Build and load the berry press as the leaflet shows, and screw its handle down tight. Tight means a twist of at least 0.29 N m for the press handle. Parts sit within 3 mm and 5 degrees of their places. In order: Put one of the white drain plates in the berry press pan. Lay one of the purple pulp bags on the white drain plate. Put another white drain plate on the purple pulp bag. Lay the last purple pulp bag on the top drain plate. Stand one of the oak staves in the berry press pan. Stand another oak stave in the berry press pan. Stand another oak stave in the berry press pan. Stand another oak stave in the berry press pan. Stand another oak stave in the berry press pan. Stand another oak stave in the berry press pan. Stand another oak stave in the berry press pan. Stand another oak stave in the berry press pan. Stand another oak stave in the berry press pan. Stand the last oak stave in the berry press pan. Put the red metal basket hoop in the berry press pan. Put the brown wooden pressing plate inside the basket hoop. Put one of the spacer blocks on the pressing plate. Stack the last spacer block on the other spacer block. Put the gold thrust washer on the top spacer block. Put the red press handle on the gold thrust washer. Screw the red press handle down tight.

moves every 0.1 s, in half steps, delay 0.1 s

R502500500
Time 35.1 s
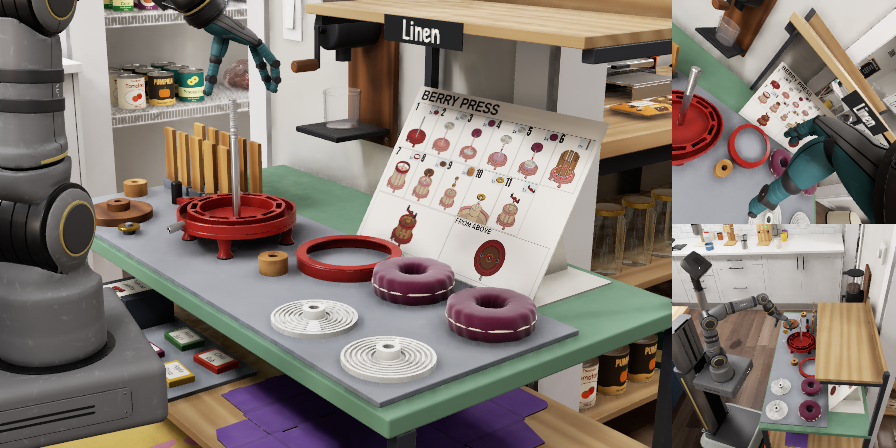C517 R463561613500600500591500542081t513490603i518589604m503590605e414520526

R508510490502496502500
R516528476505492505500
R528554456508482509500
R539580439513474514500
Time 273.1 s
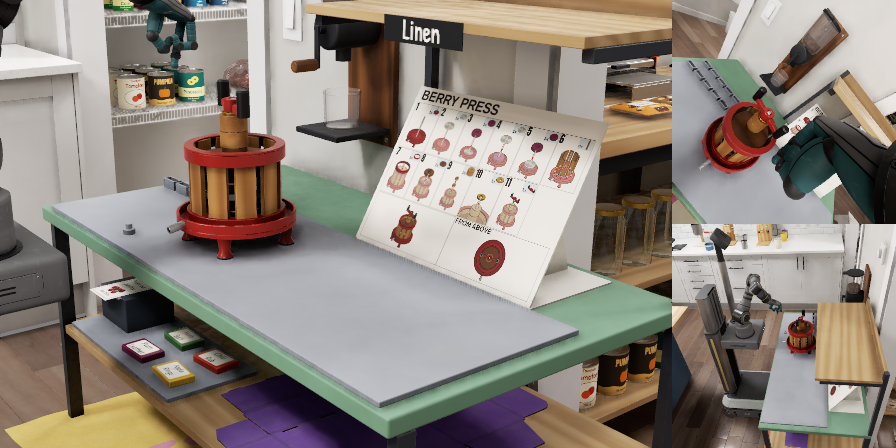C517 R437554627500600500572500570000t518537572i514544606m505536565e359531649

Rt495455526i503539498m499542536
Rt497465512i502524497m499548522
Rt499477500i503515496m500529506
Rm500516500
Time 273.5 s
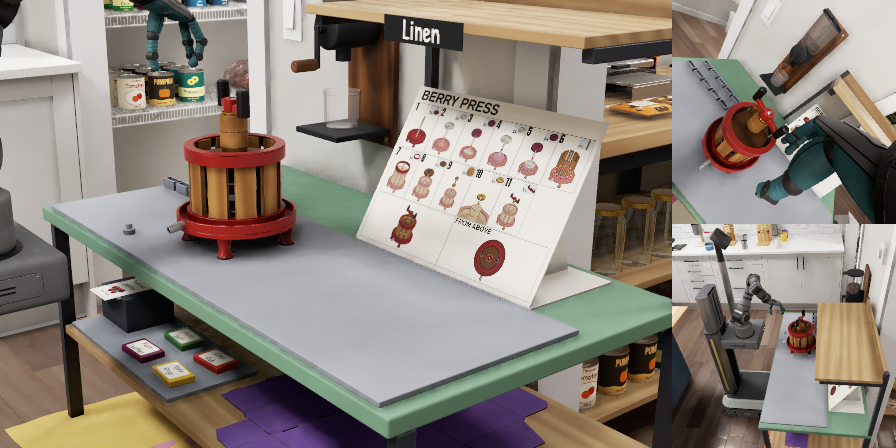C517 R437554627500600500572500570072t513496605i516583606m503580606e359531649

hold
hold
hold
hold
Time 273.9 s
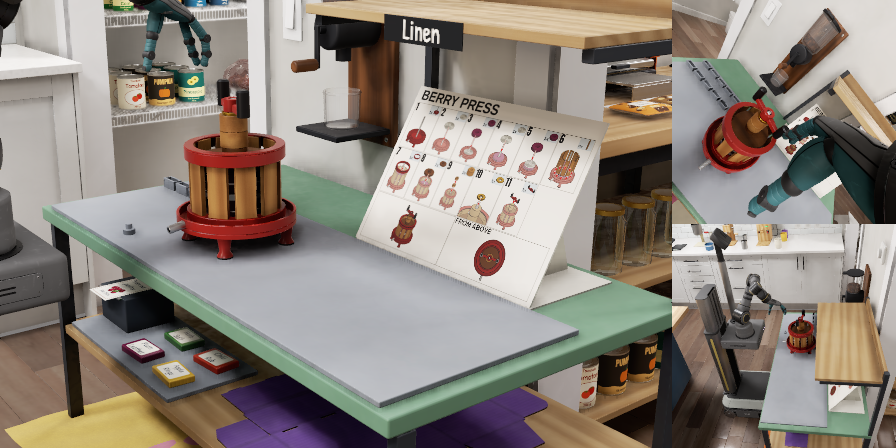C517 R437554627500600500572500570081t513490603i518585605m503589605e359531649

hold
hold
hold
hold
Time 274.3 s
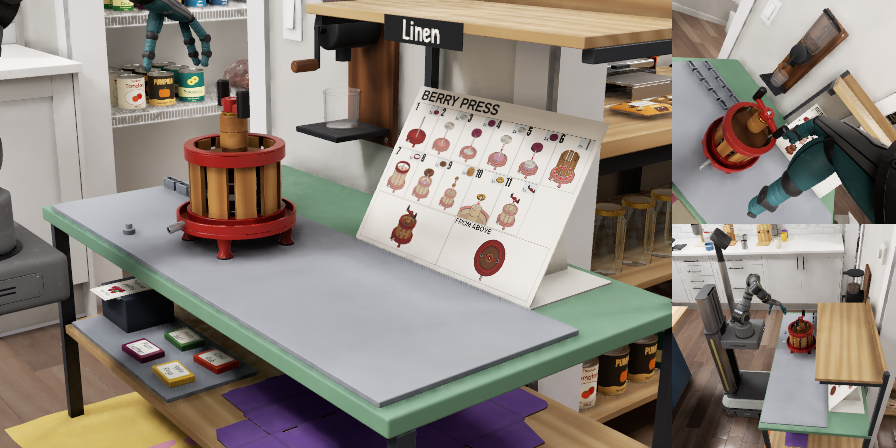C517 R437554627500600500572500570081t513489603i518585605m503589605e359531649

hold
hold
hold
hold
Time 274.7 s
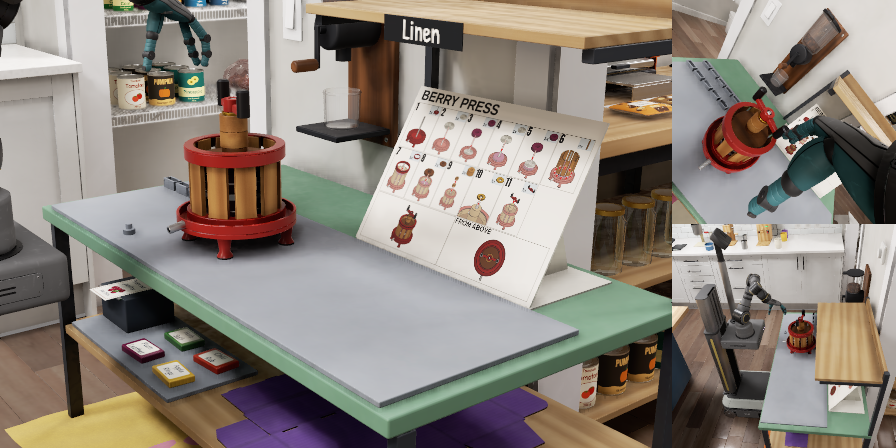C517 R437554627500600500572500570081t513489603i518585605m503589605e359531649

done
